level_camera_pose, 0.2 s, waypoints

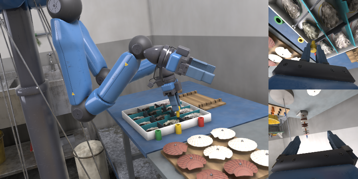R 201 175 710, 86 43 -29, 32 0 95, 94. L 144 399 1066, 18 98 -9, 45 0 89, 22. Base. Camera 501, -3 26 96, 99 13 0
R550544428586543471532500595094 L536600516518598491545500589022 B500500500

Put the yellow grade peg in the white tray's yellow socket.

L535601506518598490549500587010
